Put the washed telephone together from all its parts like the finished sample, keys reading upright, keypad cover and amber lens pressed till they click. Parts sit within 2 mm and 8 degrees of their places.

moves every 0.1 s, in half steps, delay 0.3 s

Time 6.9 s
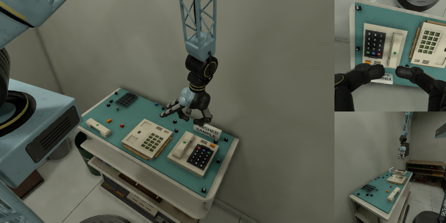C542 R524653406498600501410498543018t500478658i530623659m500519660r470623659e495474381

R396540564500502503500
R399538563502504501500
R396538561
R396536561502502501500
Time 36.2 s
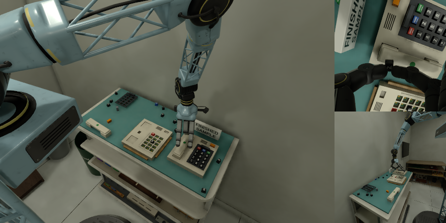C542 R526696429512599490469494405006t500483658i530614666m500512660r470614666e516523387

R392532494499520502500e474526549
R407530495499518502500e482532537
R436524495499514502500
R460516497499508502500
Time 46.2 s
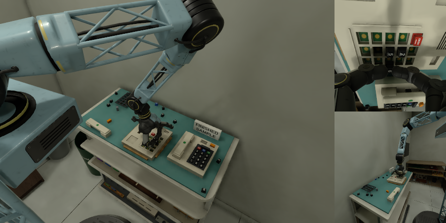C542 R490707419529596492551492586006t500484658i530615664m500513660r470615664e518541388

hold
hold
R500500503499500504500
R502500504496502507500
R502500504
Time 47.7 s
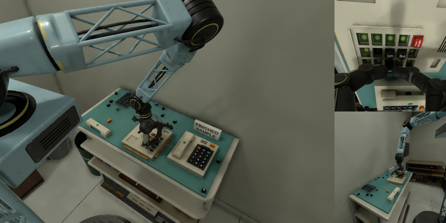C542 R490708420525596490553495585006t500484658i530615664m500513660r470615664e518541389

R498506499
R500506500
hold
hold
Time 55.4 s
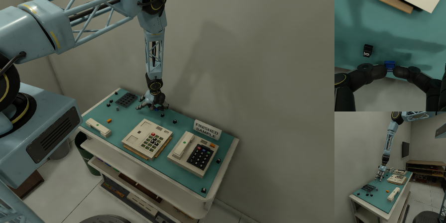C542 R489708481505596528404497528009t500482658i530615665m500515660r470615664e488532425

R504486375498520499500e573492415
R503492379498518499500e570500412
R504498388498516499500e561510416
R504508406499514502500e546514434
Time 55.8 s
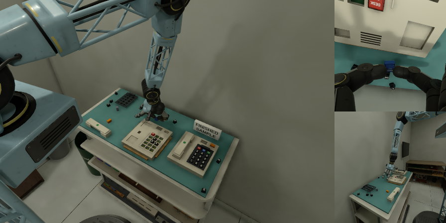C542 R490704455510596526409498541009t500482658i530615665m500515660r470615664e504527407

R502512430499512502500e533518452
R501516456498508499500e522522469
R500514476e513520482
R501508490e503508497
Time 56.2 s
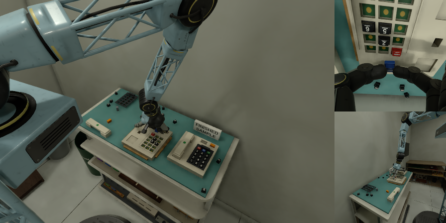C542 R490705435512596525413498550009t500482658i530615665m500515660r470615664e515530393

hold
R500502500
hold
hold
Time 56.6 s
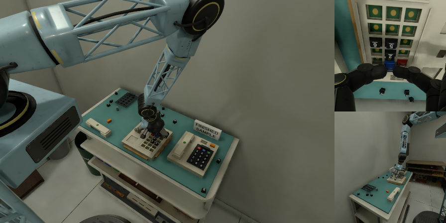C542 R490707432514596524414499552009t500482658i530615665m500515660r470615664e516532390

R500502500500500503500
R502504501503500505500
R502506501505500507500
R503506500
R502506501503500503500
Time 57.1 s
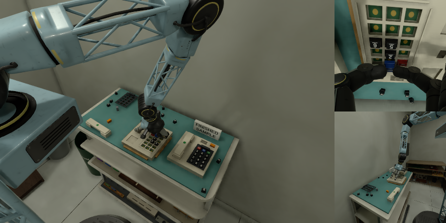C542 R491707432513596524414498552009t500482658i530615665m500515660r470615664e517533389

R499506502
R500506500
R500506500
hold
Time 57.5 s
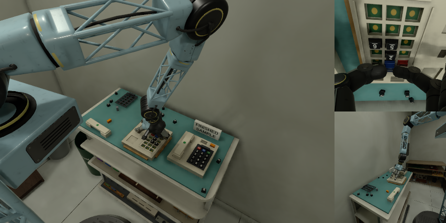C542 R491709432510596527415494552009t500482658i530615665m500515660r470615664e519535386

R500502500
hold
hold
Rt500501499i500504497m500498499
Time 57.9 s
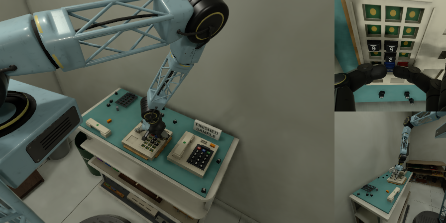C542 R491710432510596527414494552009t500482658i530615665m500515660r470615664e519536386

Rt500501500i500501499m500499500
Rt500499500i500501500m500501500
Ri500499501
Rt500498500m500502500
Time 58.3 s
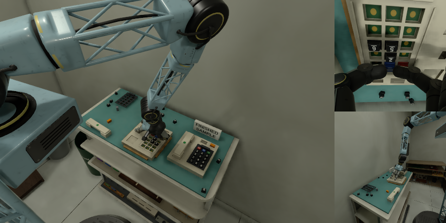C542 R491710432510596527414494552009t500482658i530616664m500515660r470615664e519536386

Rt500497500i500504497m500504500r500504497
Ri500507494r500507495
Rr500507495
Rr500505496
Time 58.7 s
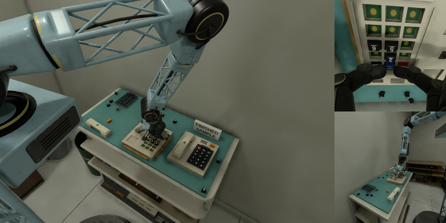C542 R491710432510596527414494552013t500480658i530616664m500517661r470616663e519536386

R500498500i500505496
R506494500498502499500r500502498
R517488499497502497500i500504496
R533482499494502495500
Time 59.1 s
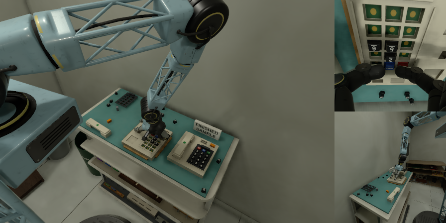C542 R491710432510596527414494552017t500479658i530620661m500519661r470623658e519536386

R559472498491504492500e473450535
R582466499486504488500i500501499e460438550
R605462497483506483500e443432570
R613462497482506482500e425434588
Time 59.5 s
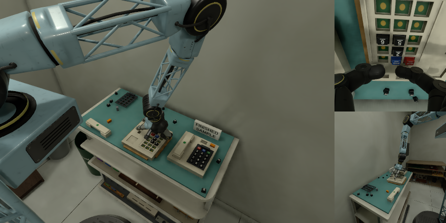C542 R498706432513596523415499553017t500479658i530624657m500519661r470625657e516529390

R615462498480506483500e415448596
R611462500480506483500e408462598
R601466499483506483500e409480594
R588472499485506484500e412494588
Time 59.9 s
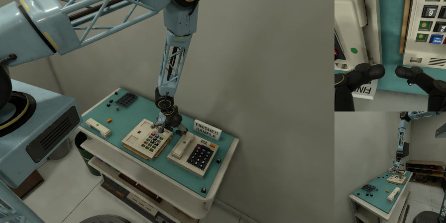C542 R521698431525596511418515555017t500479658i530624657m500519661r470625657e504517404

R581474498485506487500e409510588
R578476495485504487500
R574478497486504485500
R572478499486504485500
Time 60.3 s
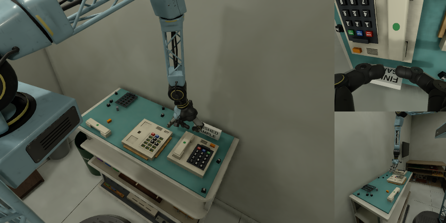C542 R541692430535594499422529556017t500479658i530624657m500519661r470625657e487515421

R578476498486504485500e396574582
R595470497483502483500e413588565
R613466491480504480500e426606553
R620464492480504480500e442622540
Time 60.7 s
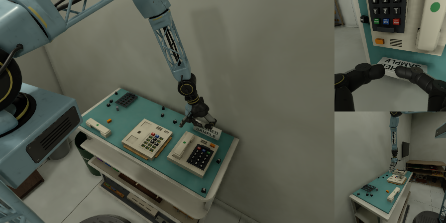C542 R557687430543590490427540555017t500479658i530624657m500519661r470625657e467525438

R620462495480504480500
R609468496480504480500
R592476494483502483500
R565486495488500487500
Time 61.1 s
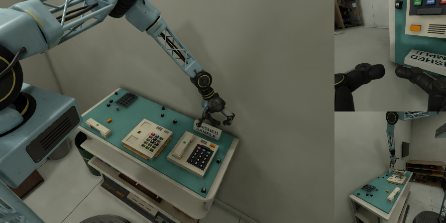C542 R581678429553582478434556550017t500479658i530624657m500519661r470625657e457547445

R544492495492500491500
R521498497
R508500497
hold
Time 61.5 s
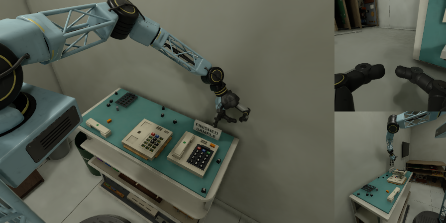C542 R596674428559575470440566545017t500479658i530624657m500519661r470625657e457562444

hold
hold
R500500500t500499502i500499501m500497500r500502499
Rt500511508i500485511m500492503
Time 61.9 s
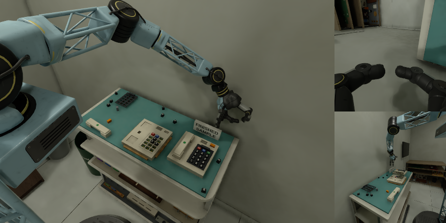C542 R597674428560574470440566545017t500479658i530624657m500519661r470625657e457563444

Ri500482513m500492502
Rt500513505i500482512m500492502
Rt500508503i500481511m500492502
Ri500480510m500492502
Rt500502501i500480509m500492501
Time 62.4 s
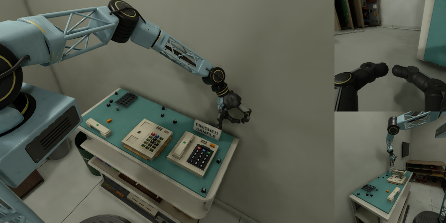C542 R597674428560574470440566545000t500488666i530608669m500511663r470627655e457563444

Rt500502500i500480507m500495502
Rt500502500i500479506m500497503
Rt500502500i500479505m500499503
Rt500501501i500479504m500500504
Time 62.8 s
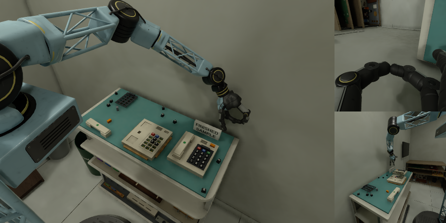C542 R597674428560574470440566545000t500489669i530584680m500508668r470626655e457563444

Rt500499502i500479502m500501504
Rt500497504i500479501m500502504
Rt500496504i500479500m500504504
R500504500i500479499m500504503
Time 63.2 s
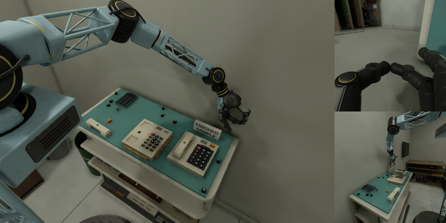C542 R597674428560574470440566545000t500487672i530558686m500509673r470626655e457563444

R500512500i500479498m500503502
R500524500i500479496
R502536501i500480495
R500542503i500480494e501546493
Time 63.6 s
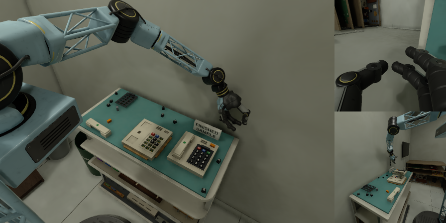C542 R597676428560574470440566545007t500483676i530532685m500514677r470626655e457564444

R500544503i500481493e499548492
R500542503i500485493e501542490
R502534501498500499500i500489494e508532491
R502524501i500493494e504522493
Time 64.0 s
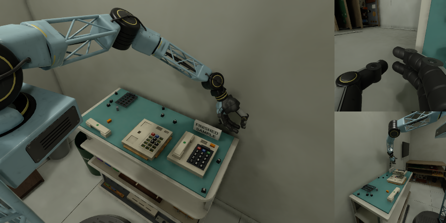C542 R597684428559574469440566545007t500483676i530507678m500514678r470626655e457572442

R499514502i500495495e503510497
Ri500495495e503502500
Ri500496495
Ri500496495
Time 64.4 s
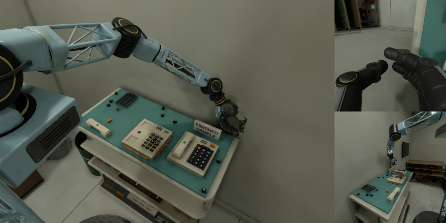C542 R598689429560574469441567544007t500483676i530495670m500514678r470626655e458577441

Ri500496495
Ri500496495
R500502500i500497495
R500508500i500497495
